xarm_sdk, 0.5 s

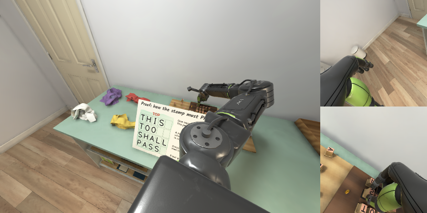R 126 -816 72, 0 -1 -100, 11 -99 1, 4, tips 15 34 124, 16 60 125, 7 45 63, -10 43 56, -22 42 51. L 524 267 374, 0 0 -100, -100 0 0, 96, tips 15 12 123, 21 -106 124, 4 -106 125, -13 -107 122, -28 -104 102. Base. Head -60 40. Camera 63 -76 615, 38 -66 -65, -87 -50 0
right.set_servo_cartesian([126.1, -816.1, 72.3, 179.5, 0.1, 6.3])
right.set_gripper_position(33)
right.move_thumb(15.0, 33.9, 124.3)
right.move_index(15.8, 59.9, 125.4)
right.move_middle(6.7, 45.4, 62.6)
right.move_ring(-10.0, 43.2, 55.8)
right.move_little(-22.0, 42.3, 50.7)
left.set_servo_cartesian([524.3, 267.3, 374.3, 179.9, 0.0, -90.0])
left.set_gripper_position(850)
left.move_thumb(15.1, 12.0, 123.1)
left.move_index(21.1, -105.7, 124.2)
left.move_middle(4.0, -106.2, 125.3)
left.move_ring(-12.5, -106.9, 121.5)
left.move_little(-28.1, -104.4, 102.2)
base.move(0.0, 0.0, 0.0)
head.move(-60.3, 40.2)

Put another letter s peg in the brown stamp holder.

right.set_servo_cartesian([126.3, -816.9, 61.8, 179.7, 0.2, 5.4])
right.set_gripper_position(4)
right.move_thumb(16.0, 45.5, 121.1)
right.move_index(17.2, 48.6, 122.1)
right.move_middle(6.7, 45.0, 62.8)
right.move_ring(-10.3, 42.6, 56.1)
right.move_little(-21.5, 41.9, 51.0)
left.set_servo_cartesian([524.5, 267.4, 374.4, 179.8, 0.0, -90.0])
base.move(0.1, 0.0, 0.0)
head.move(-60.1, 40.1)
